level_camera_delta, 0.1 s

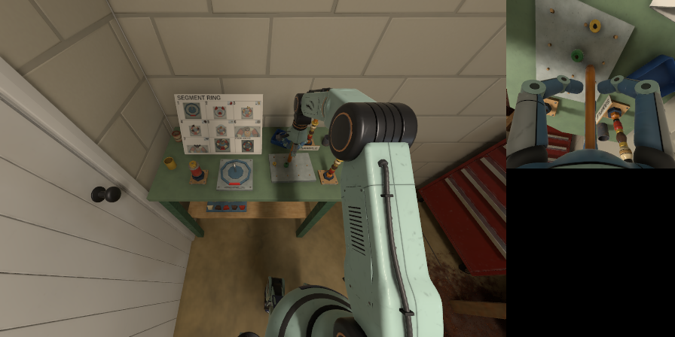R 189 613 540, -1 100 0, 16 0 99, 24, tips 0 -20 132, 17 10 132, -17 9 132. Base. Camera 713, 0 82 58, 100 0 0

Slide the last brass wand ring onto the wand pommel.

R500500500500500500504t500498500i502501501m497502501
